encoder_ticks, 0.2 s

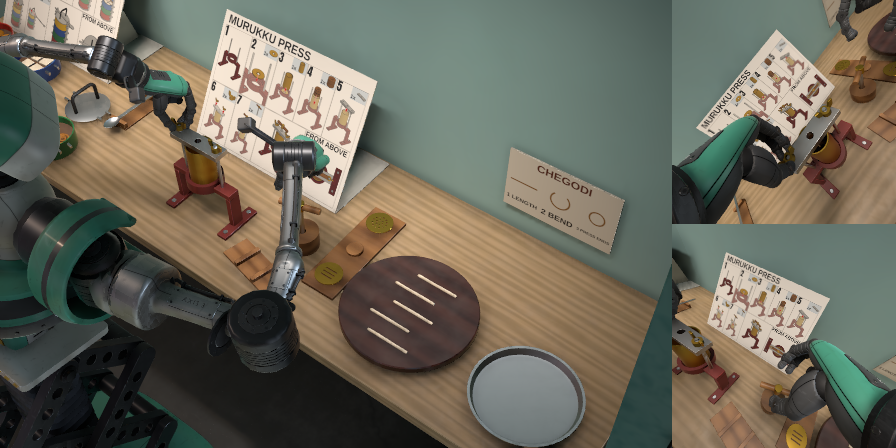R joints 103 84 -87 121 95 -54 34, 479 -229 223, -7 38 -92, 98 19 0, 42, tips 15 18 124, 24 75 125, 6 76 125, -10 40 66, -21 40 59. L joints 97 46 -78 124 66 -79 56, 464 48 219, 0 0 -100, -92 39 1, 8, tips 16 -34 124, 24 -59 125, 5 -55 125, -10 -43 55, -22 -42 51. Torso joints 235. Base. Camera -408 -1111 1445, 51 44 -74, 62 -78 -4
3222,3002,1055,3424,3126,1435,2436,42,15,18,124,24,75,125,6,76,125,-10,40,66,-21,40,59,3156,2574,1161,3456,2798,1155,2680,8,16,-34,124,24,-59,125,5,-55,125,-10,-43,55,-22,-42,51,235,0,0,2048

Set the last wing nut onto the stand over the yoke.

3222,3001,1055,3423,3125,1435,2438,42,15,19,125,24,75,125,6,76,125,-10,40,66,-21,40,59,3149,2581,1159,3458,2796,1163,2671,0,15,-48,120,22,-52,123,5,-48,121,-10,-43,55,-21,-42,51,234,0,0,2048
